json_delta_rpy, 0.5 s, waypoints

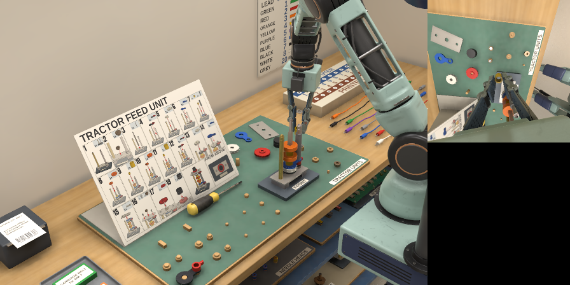R 463 -174 946, 1 1 -100, -93 -36 -1, 20. Base. Camera -379 981 1748, 62 -60 -52, -71 -70 -4

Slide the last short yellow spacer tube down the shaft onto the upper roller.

{"arm": {"position": {"x": -32.3, "y": 71.5, "z": 106.5}, "rotation": {"roll": -0.2, "pitch": 0.4, "yaw": -18.6}, "grip": 0.00}}
